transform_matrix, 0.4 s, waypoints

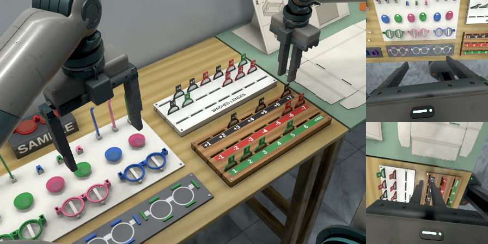R 542 -346 72, 0 0 -100, -99 11 0, 26. L 511 246 264, 0 0 -100, 0 -100 0, 128. Base. Camera 49 437 771, 56 -45 -70, -66 -75 -5
right matrix: -0.114 -0.994 0.001 0.542 -0.994 0.114 -0.001 -0.346 0.000 -0.001 -1.000 0.072; gripper: 0.026
left matrix: 1.000 0.001 -0.002 0.511 0.001 -1.000 0.002 0.246 -0.002 -0.002 -1.000 0.264; gripper: 0.128
base: 0.000 0.000 0.000

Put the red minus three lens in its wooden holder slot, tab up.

right matrix: -0.114 -0.993 0.000 0.628 -0.993 0.114 -0.001 -0.355 0.001 0.000 -1.000 0.092
left matrix: 1.000 0.001 -0.001 0.511 0.001 -1.000 0.001 0.247 -0.001 -0.001 -1.000 0.264
